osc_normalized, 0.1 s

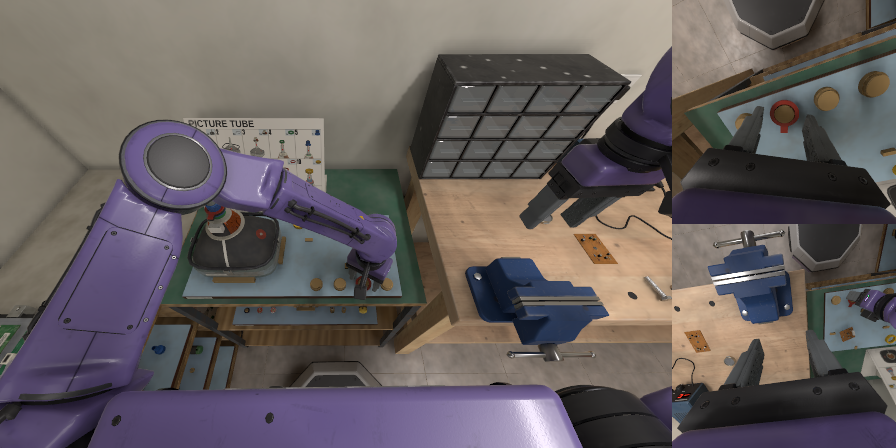R 351 -348 1098, 0 0 -100, -3 100 0, 60. L 376 -81 798, 0 0 -100, 50 86 0, 56. Base. Camera 123 -1 1402, 58 -1 -81, -1 -100 0

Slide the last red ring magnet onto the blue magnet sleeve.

[0.000, 0.000, 0.000, 0.000, 0.000, 0.000, -0.27, 0.000, 0.000, 0.000, 0.000, 0.000, 0.000, -0.18, 0.000, 0.000, 0.000]
